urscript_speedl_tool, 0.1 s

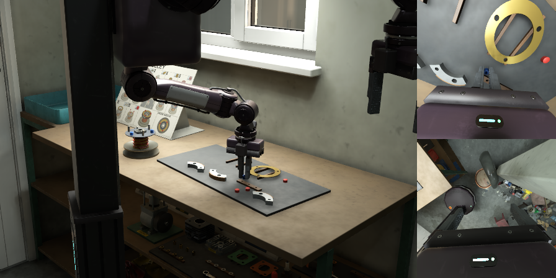R 316 239 856, 0 100 0, 33 0 -94, 110. L 117 640 1581, 0 100 0, 91 0 -42, 11. Base. Camera 1466, 0 31 95, 100 0 0

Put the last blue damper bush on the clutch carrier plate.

speedl(in_tool([0.000, 0.000, 0.000, 0.00, 0.00, 0.00]), a=5) # right
rq_move(0) # right
speedl(in_tool([0.000, -0.002, -0.049, 0.00, 0.00, 0.00]), a=5) # left
rq_move(254) # left
set_base([0.000, 0.000, 0.00])
